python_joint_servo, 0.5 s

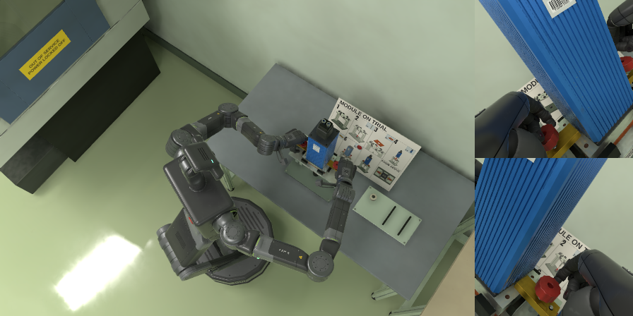R joints 91 56 -97 96 103 -27 -7, 557 -174 256, 16 32 -93, 73 60 33, 30, tips 15 15 124, 15 78 126, 6 43 74, -10 41 66, -22 39 59. L joints 57 19 -63 118 10 -94 71, 487 -4 255, 34 -14 -93, -94 0 -34, 31, tips 15 -15 124, 15 -79 126, 6 -44 74, -10 -41 66, -21 -39 60. Torso joints 325. Base. Camera -1 -596 2026, 11 37 -92, 85 -51 -10
right.servo_j([1.586, 0.982, -1.697, 1.677, 1.793, -0.465, -0.128])
right.gripper.move(0.030)
right.move_thumb(0.015, 0.015, 0.124)
right.move_index(0.015, 0.078, 0.126)
right.move_middle(0.006, 0.043, 0.074)
right.move_ring(-0.010, 0.041, 0.066)
right.move_little(-0.022, 0.039, 0.059)
left.servo_j([0.991, 0.332, -1.098, 2.059, 0.173, -1.640, 1.234])
left.gripper.move(0.031)
left.move_thumb(0.015, -0.015, 0.124)
left.move_index(0.015, -0.079, 0.126)
left.move_middle(0.006, -0.044, 0.074)
left.move_ring(-0.010, -0.041, 0.066)
left.move_little(-0.021, -0.039, 0.060)
torso.move(0.325)
base.move(0.000, 0.000, 0.000)

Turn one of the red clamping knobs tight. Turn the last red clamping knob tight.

right.servo_j([1.576, 1.103, -1.686, 1.797, 1.775, -0.464, -0.133])
right.gripper.move(0.031)
right.move_middle(0.006, 0.043, 0.073)
right.move_little(-0.021, 0.039, 0.059)
left.servo_j([0.965, 0.343, -1.131, 2.192, 0.140, -1.749, 1.278])
left.move_thumb(0.016, -0.015, 0.124)
left.move_index(0.015, -0.078, 0.125)
left.move_middle(0.006, -0.043, 0.074)
left.move_little(-0.021, -0.039, 0.059)
